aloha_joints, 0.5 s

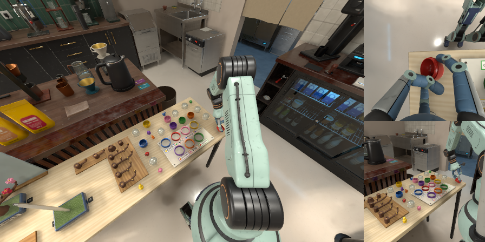R joints 35 51 88 -21 58 -82, 316 -348 50, -50 -10 -86, 40 86 -33, 53, tips 0 28 102, 32 19 152, -33 19 152. Torso joints 289. Base. Camera 35 169 754, 52 -34 -78, -54 -84 0
[0.603, 0.894, 1.537, -0.361, 1.021, -1.427, 0.37, 0.000, 0.028, 0.102, 0.032, 0.019, 0.152, -0.033, 0.019, 0.152, 0.289, 0.000, 0.000, 0.000]

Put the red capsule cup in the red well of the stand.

[0.490, 0.906, 1.592, -0.630, 1.043, -1.095, 0.27, 0.000, 0.028, 0.102, 0.029, 0.018, 0.151, -0.029, 0.019, 0.151, 0.289, 0.000, 0.000, 0.000]
